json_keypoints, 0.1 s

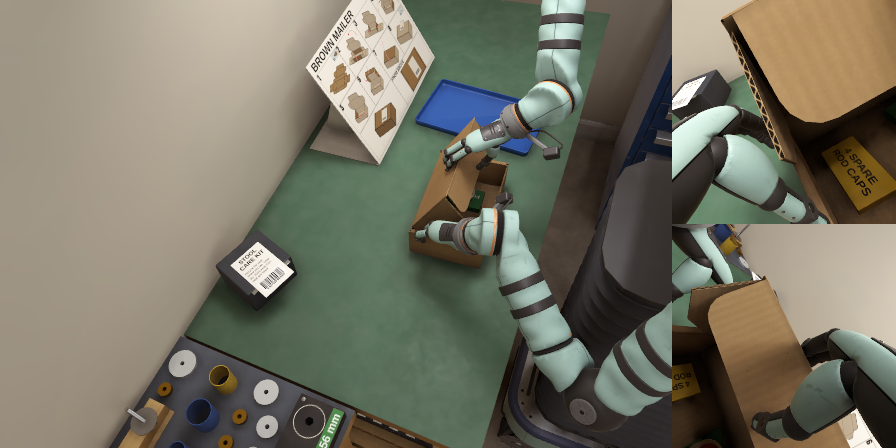R 432 -14 170, 28 1 -96, 82 51 25, 50, tips 13 13 104, 15 79 104, 3 73 105. L 433 111 84, 2 -35 -94, -100 -9 1, 79, tips 12 7 104, 17 -85 105, 3 -85 105. Base. Camera 273 698 996, 34 -49 -81, -90 -41 -13
{"right": {"points": [398.1, -14.7, 284.7, 402.9, -31.6, 160.8, 460.8, 4.6, 178.2], "thumb": [12.5, 13.1, 104.4], "index": [15.0, 79.2, 104.4], "middle": [2.5, 73.1, 105.2]}, "left": {"points": [430.3, 152.5, 196.2, 383.1, 106.4, 84.3, 482.0, 115.3, 83.1], "thumb": [12.3, 6.8, 104.3], "index": [16.7, -85.4, 105.3], "middle": [3.2, -84.9, 105.4]}, "base": [0.0, 0.0, 0.000]}

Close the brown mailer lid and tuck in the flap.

{"right": {"points": [397.8, -12.9, 280.4, 407.9, -26.5, 158.5, 452.4, 1.8, 171.1], "thumb": [13.0, 18.5, 103.9], "index": [17.3, 67.4, 105.4], "middle": [3.6, 65.9, 104.6]}, "left": {"points": [430.4, 152.4, 192.5, 390.7, 107.3, 80.4, 474.8, 114.8, 79.4], "thumb": [8.5, 4.8, 104.9], "index": [16.4, -83.5, 106.0], "middle": [3.3, -85.1, 105.3]}, "base": [-0.1, 0.0, 0.000]}
